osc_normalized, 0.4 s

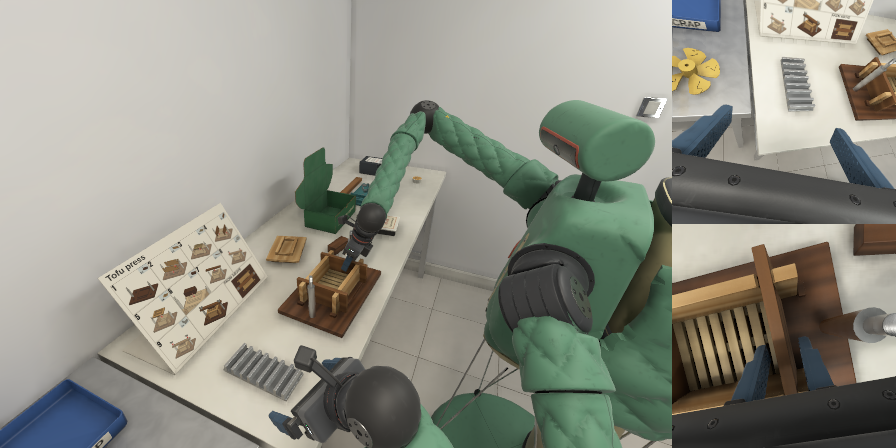R 612 92 75, 35 4 -93, 12 -99 0, 34. L 376 612 232, 73 -16 -66, -15 -99 8, 110. Base. Camera 139 871 753, 48 -72 -50, -83 -55 0

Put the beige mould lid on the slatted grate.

[0.005, 0.011, 0.289, 0.000, 0.000, 0.000, 0.39, -0.001, -0.001, 0.001, 0.000, 0.000, 0.000, -1.00, 0.000, 0.000, 0.000]
